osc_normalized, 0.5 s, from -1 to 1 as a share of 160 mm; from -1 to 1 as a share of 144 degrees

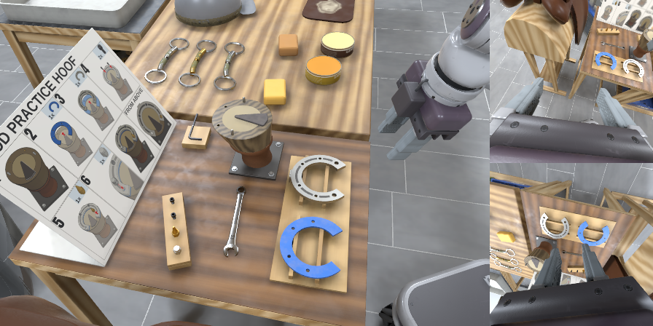R 457 -113 265, 17 -27 -95, 17 95 -24, 38. L 358 203 297, 69 -28 -67, -37 -93 0, 94. Base. Camera 776 242 699, -16 -66 -74, -96 29 -5

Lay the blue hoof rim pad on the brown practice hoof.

[0.323, 0.046, -0.423, -0.185, 0.090, 0.368, 0.20, 0.000, 0.000, 0.000, 0.000, 0.000, 0.000, -1.00, 0.000, 0.000, 0.000]
